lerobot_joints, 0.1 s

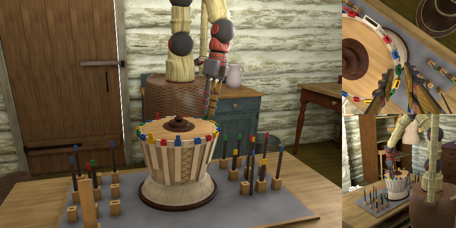R joints 11 -1 39 106 -21 33 -16, 474 -139 294, 2 -20 -98, -37 91 -19, 23. Torso joints 410. Base. Camera 1141 -642 551, -84 44 -32, 47 88 0
{"j1.pos": 11.0, "j2.pos": -0.7, "j3.pos": 39.4, "j4.pos": 106.4, "j5.pos": -20.5, "j6.pos": 32.8, "j7.pos": -15.9, "grip.pos": 17, "t1.pos": 409.5, "forward.pos": 0.0, "left.pos": 0.0, "turn_left.pos": 0.0}

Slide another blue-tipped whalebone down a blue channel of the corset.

{"j1.pos": 10.5, "j2.pos": -2.1, "j3.pos": 37.9, "j4.pos": 106.9, "j5.pos": -19.3, "j6.pos": 35.1, "j7.pos": -16.9, "grip.pos": 17, "t1.pos": 409.6, "forward.pos": -0.1, "left.pos": -0.1, "turn_left.pos": 0.0}
